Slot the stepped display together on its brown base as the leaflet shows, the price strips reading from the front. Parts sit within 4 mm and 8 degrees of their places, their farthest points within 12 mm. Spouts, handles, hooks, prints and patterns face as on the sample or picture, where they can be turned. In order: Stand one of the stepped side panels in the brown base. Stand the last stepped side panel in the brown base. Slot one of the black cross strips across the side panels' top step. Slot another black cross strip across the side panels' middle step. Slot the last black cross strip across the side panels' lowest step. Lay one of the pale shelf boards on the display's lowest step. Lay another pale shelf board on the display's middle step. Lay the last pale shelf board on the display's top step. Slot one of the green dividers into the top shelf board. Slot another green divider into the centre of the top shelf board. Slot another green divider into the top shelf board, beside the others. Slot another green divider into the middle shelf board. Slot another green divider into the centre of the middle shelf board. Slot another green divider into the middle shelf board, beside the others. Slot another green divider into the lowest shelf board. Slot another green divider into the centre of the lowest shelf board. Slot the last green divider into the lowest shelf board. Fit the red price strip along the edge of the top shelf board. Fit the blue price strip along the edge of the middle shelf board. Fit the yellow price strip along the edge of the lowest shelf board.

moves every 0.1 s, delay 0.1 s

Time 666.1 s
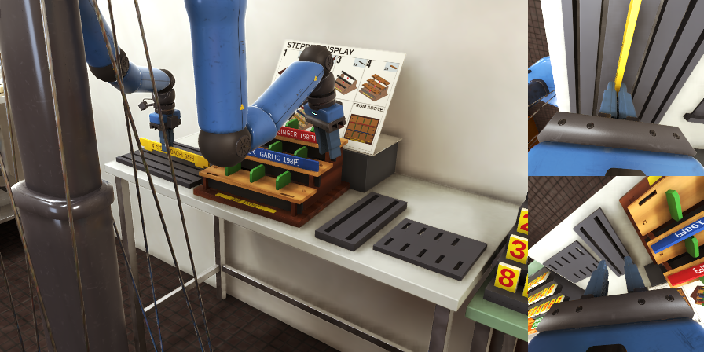C523 R542608544521597512450500587031e481577478 L423645655500600500563500577007e402560583

L499479455500497500500
L499482449499497500500
L500483449499497500500
L504484449499498500500
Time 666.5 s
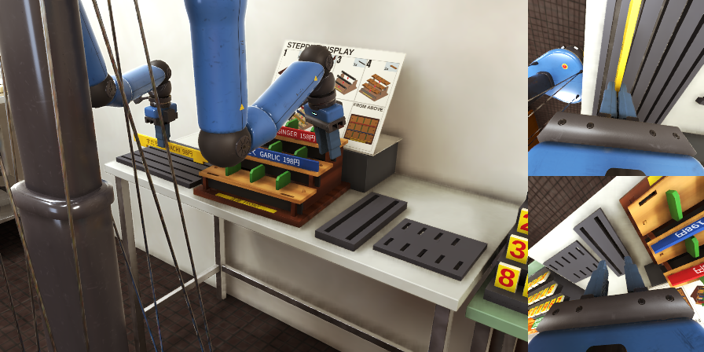C523 R542608544521597512450500587031e481577478 L423635636500600501560499580007e398572562

L510486450499498500500
L521490454499498500500
L531494458
L539497463
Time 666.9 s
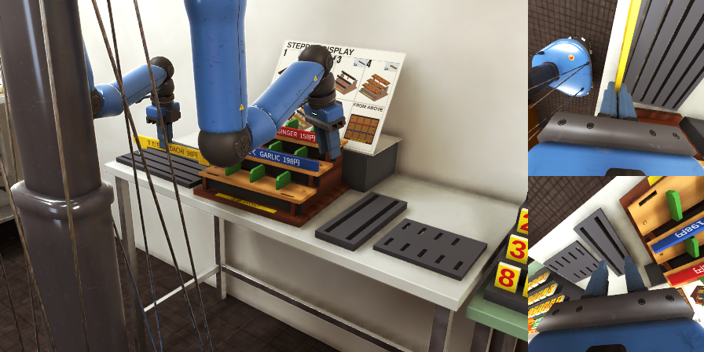C523 R541608544521597512450500587031e481577478 L432629613500600500558500582007e394576543

L543499467
L544500467
L544500467
L544500468
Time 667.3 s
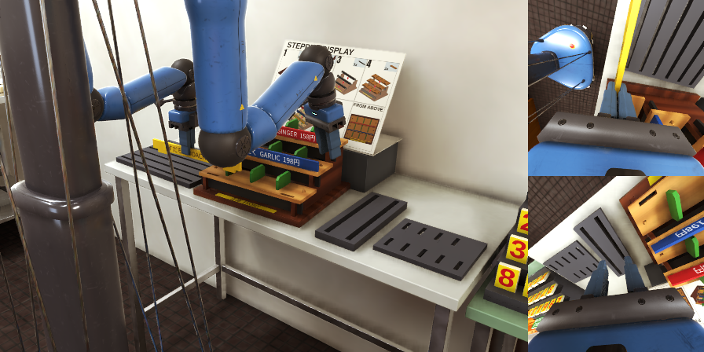C523 R542608544521597512450500587031e481577478 L452629599499600500558500582007e397576541

L544500468
L545500468
L544500468
L541500470
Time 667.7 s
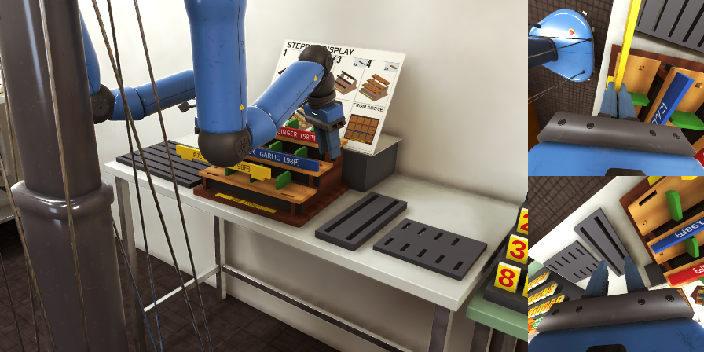C523 R542608544521597512450500587031e481577478 L471629586500600500558500582007e404575542

L536500474
L528502480
L521505485
L512509492
